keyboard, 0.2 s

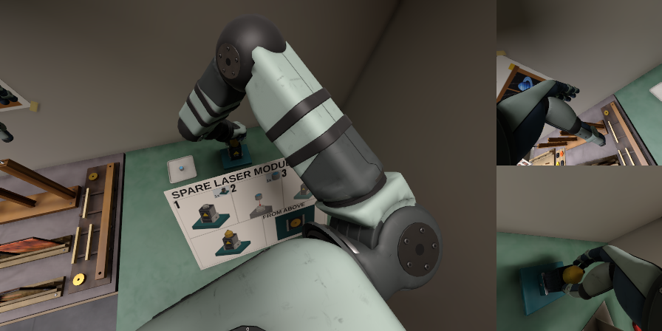R -46 574 422, 0 100 0, 65 0 76, 36, tips 12 15 105, 20 64 106, 5 63 106, -8 34 55. L -412 259 244, 0 100 0, 48 0 -88, 81, tips 13 10 103, 18 -89 104, 3 -89 105, -11 -90 102. Base. Head -29 60. Camera 684, 0 87 49, 100 0 0

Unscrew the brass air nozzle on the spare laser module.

R> e23 x1
